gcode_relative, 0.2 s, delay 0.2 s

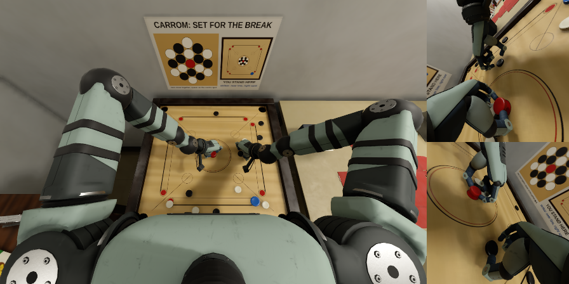R 413 -136 10, 1 0 -100, 87 50 1, 20, tips 13 17 90, 14 62 91, 5 36 63, -8 34 55. L 410 0 9, 1 0 -100, -50 87 0, 15, tips 14 -20 90, 14 -58 91, 6 -38 54, -8 -35 49. Base. Head 0 62. Camera 119 -1 685, 47 0 -88, 0 -100 0

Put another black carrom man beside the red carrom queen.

T1 G91 G1 X-0.1 Y0.6 Z-8.1 A-0.2 B0.3 C0.0 S20.2
T2 G91 G1 X1.5 Y0.7 Z-5.5 A-0.5 B0.5 C0.0 S0.4
